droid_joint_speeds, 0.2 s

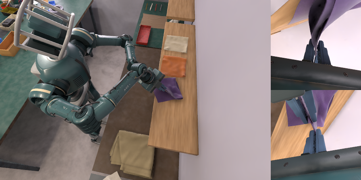R joints 116 21 -102 86 81 -66 -67, 604 -38 1250, 64 13 -76, 49 69 53, 3. L joints 70 30 -72 108 10 -48 32, 590 -12 1214, 85 -50 -15, 50 69 53, 10. Torso joints 498. Base. Camera 526 -489 1929, -9 52 -85, 99 17 0

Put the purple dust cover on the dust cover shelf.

[0.00, 0.00, 0.00, 0.00, 0.00, 0.00, 0.00, 0.96, 0.00, 0.00, 0.01, 0.02, -0.01, -0.03, 0.01, 0.94, 0.000, 0.000, 0.000, 0.00]
